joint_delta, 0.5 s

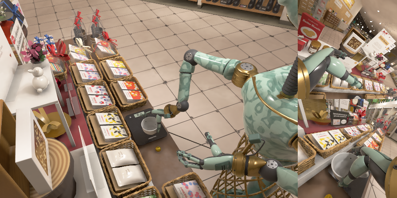R joints 92 60 34 111 8 62 0, 412 -322 119, 50 21 -84, 38 -92 -1, 81, tips 2 -3 103, 21 112 91, 2 89 107. L joints 140 65 50 139 26 25 -1, 400 56 463, 22 -96 -14, -96 -24 17, 81, tips 13 10 103, 18 -89 104, 3 -89 105. Torso joints 742. Camera 635 415 1046, -20 -69 -70, -95 30 -2

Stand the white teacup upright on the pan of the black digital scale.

R458522493382496426545495t500506501i500500499m501491501 L500501500500499500500500
